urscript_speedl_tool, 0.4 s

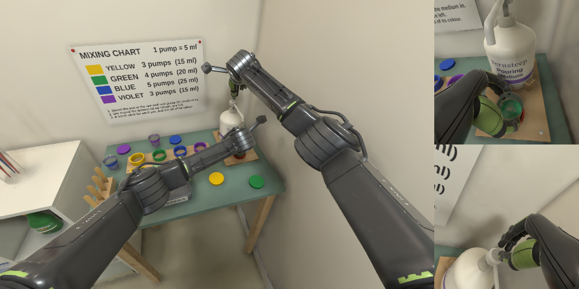R 69 334 649, 2 97 25, 15 -25 96, 3, tips 15 38 125, 23 56 126, 6 55 125, -10 41 66, -22 39 60. L 95 518 538, 37 88 28, 60 -1 -80, 43, tips 16 -16 124, 24 -74 125, 6 -73 125, -10 -43 56, -22 -42 50. Base. Head 0 43. Camera 577, 0 68 73, 100 0 0

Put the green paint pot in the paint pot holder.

speedl(in_tool([0.000, 0.001, 0.001, 0.00, 0.00, 0.00]), a=5) # right
rq_move(249) # right
set_thumb([0.000, 0.000, 0.000]) # right
set_index([0.000, 0.000, 0.000]) # right
set_middle([0.000, 0.000, 0.000]) # right
set_ring([0.000, 0.000, 0.000]) # right
set_little([0.000, 0.000, 0.000]) # right
speedl(in_tool([0.027, -0.001, -0.054, 0.00, 0.00, 0.00]), a=5) # left
rq_move(180) # left
set_thumb([0.000, 0.000, 0.000]) # left
set_index([0.000, 0.000, 0.000]) # left
set_middle([0.000, 0.000, 0.000]) # left
set_ring([0.000, 0.000, 0.000]) # left
set_little([0.000, 0.000, 0.000]) # left
set_base([0.000, 0.000, 0.000])
set_head([0.00, 0.00])
